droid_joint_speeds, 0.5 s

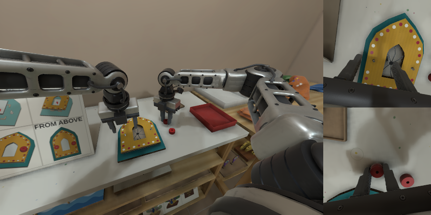R joints 105 64 -105 104 -84 88 -68, 430 -317 15, 0 0 -100, -95 -30 0, 26. L joints 118 -8 -110 78 -71 68 -117, 442 -125 66, 24 -8 -97, -31 -95 0, 66. Torso joints 227. Base. Head -37 32. Camera 112 -53 343, 68 -51 -53, -60 -80 0

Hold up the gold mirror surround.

[0.00, 0.01, 0.00, 0.01, 0.00, 0.00, 0.01, 0.60, -0.10, -0.02, -0.08, 0.03, -0.09, -0.11, 0.06, 0.40, 0.000, 0.000, 0.000, 0.000, 0.00, 0.00]
